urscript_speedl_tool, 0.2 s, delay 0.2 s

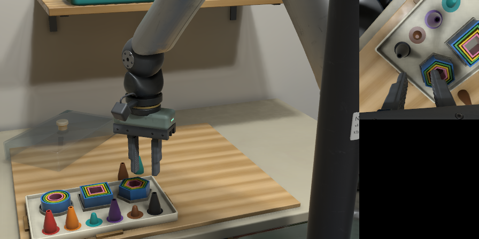R -69 440 921, -1 100 0, -95 -1 32, 33. Base. Camera 537, 0 35 94, 100 0 0

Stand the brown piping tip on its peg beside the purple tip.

speedl(in_tool([-0.120, 0.170, 0.049, 0.01, 0.00, 0.56]), a=5)
rq_move(173)
set_base([0.000, 0.000, 0.00])
